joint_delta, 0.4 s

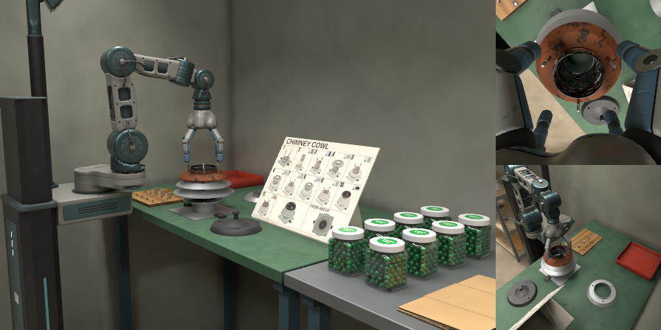R joints 72 -61 -12 120 0 72 66, 371 -207 202, 0 0 -100, 23 -97 0, 138, tips 0 -78 158, 79 0 158, 0 79 158, -78 0 158. Torso joints 582. Base. Camera -610 -1707 437, 61 78 -15, 78 -62 -1

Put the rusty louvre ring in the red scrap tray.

R501500519554497426502481t500510500i489500500m500490500r511500500 B500500500
